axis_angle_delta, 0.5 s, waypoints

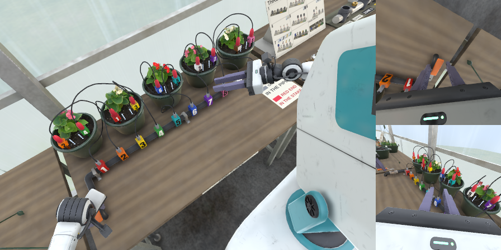R 547 -236 224, 72 61 -34, 65 -76 0, 30. L 502 396 73, 30 15 -94, -44 90 0, 51. Base. Camera 133 165 813, 49 -28 -83, -63 -77 -12

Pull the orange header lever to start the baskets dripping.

right position: -0.1 0.0 0.0
left position: -2.2 0.2 10.0; rotation: 0.32 -0.44 0.84 0.8; gripper: 5.0
base: 0.0 0.0 0.0
